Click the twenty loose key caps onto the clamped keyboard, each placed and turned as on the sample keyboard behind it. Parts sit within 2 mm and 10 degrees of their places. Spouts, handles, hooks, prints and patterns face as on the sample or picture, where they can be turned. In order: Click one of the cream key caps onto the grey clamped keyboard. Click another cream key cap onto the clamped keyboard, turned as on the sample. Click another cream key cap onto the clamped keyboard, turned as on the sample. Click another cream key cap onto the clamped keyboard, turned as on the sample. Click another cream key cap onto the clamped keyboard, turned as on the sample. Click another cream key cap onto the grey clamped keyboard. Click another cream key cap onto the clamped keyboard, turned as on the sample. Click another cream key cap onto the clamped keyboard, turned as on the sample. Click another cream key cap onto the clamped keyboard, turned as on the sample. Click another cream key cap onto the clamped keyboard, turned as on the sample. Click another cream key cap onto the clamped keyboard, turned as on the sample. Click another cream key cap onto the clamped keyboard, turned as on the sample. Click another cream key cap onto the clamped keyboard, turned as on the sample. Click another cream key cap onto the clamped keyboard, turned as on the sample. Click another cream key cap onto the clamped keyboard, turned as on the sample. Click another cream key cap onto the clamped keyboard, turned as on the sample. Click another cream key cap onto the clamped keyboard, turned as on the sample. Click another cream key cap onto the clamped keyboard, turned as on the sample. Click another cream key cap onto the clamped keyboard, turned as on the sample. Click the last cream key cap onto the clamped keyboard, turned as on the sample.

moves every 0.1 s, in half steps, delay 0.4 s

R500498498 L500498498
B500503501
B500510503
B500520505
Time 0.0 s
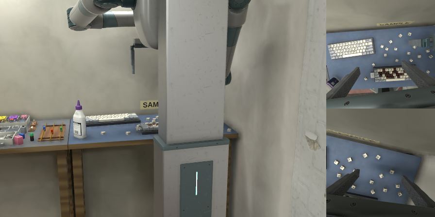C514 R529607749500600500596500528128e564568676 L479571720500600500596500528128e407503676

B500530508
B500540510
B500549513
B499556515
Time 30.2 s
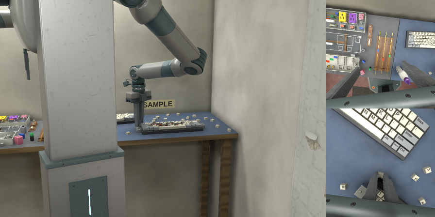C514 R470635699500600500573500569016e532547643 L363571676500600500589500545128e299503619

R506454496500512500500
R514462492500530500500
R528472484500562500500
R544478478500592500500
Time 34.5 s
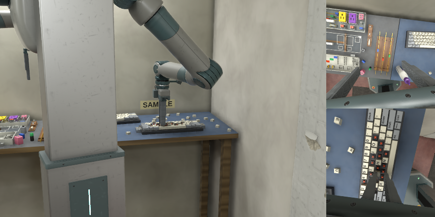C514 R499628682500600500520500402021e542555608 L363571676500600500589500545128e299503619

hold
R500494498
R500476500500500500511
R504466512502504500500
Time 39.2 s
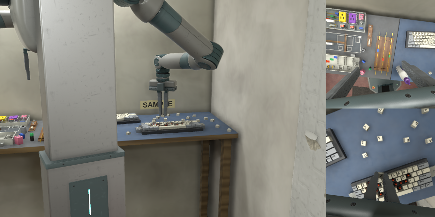C514 R499622700501600500600500493016e548537633 L363571676500600500589500545128e299503619

R470500466500362500500
R470504464500364500500
R472508468500372500500
R478512472500398500500
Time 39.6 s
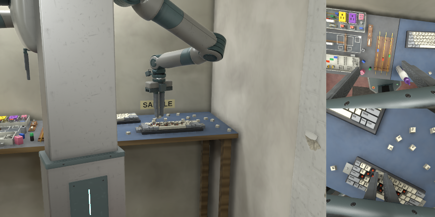C514 R494622695500600500573499568016e551529636 L363571676500600500589500545128e299503619

R484510480500428500500
R490506488500460500500
R496502494
hold
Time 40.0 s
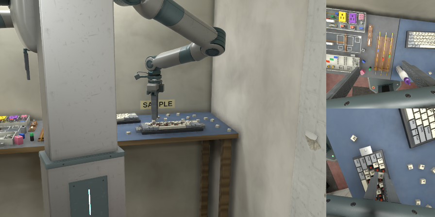C514 R490623690500600500512499599016e551526639 L363571676500600500589500545128e299503619

hold
hold
R500506498500500500500
R500514498
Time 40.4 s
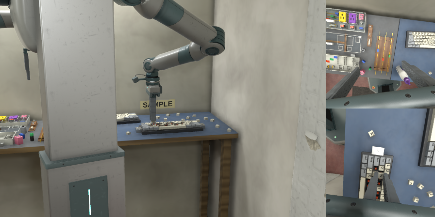C514 R488625688500600501480500598016e551526640 L363571676500600500589500545128e299503619

R498520498
R498520498
R500514498
R500508498
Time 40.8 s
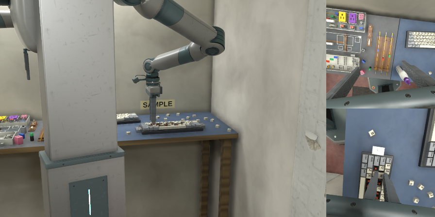C514 R488626688500600500480500598016e551527640 L363571676500600500589500545128e299503619

hold
R498500498500500500510
R498500498500500500505
hold
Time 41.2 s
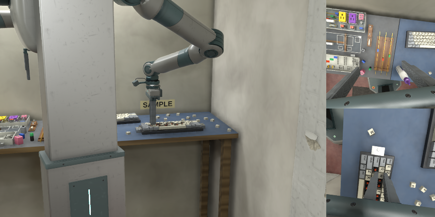C514 R488629688500600500480500598016e550528640 L363571676500600500589500545128e299503619

hold
hold
hold
R500494496
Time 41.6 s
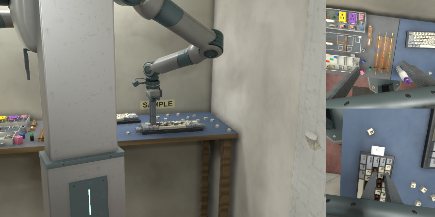C514 R488629688500600500480500598021e550529640 L363571676500600500589500545128e299503619

R498488498
R496486510
R494490524
R494502522
R496512512
R498518502
